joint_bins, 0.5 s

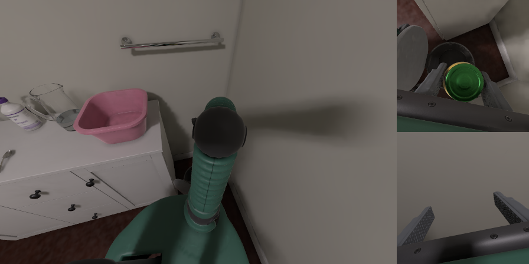R joints 99 26 -4 140 61 78 13, 235 -413 696, 92 21 -34, 22 -98 -2, 110. L joints 31 3 -44 126 -17 50 -90, 82 527 707, -24 11 -96, 43 90 0, 59. Torso joints 315. Base. Head 86 47. Camera 36 79 1302, 5 68 -74, 100 -7 0

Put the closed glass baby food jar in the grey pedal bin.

128 128 128 128 128 128 128 255 173 191 159 157 193 43 76 118 128 128 128 128 128 128
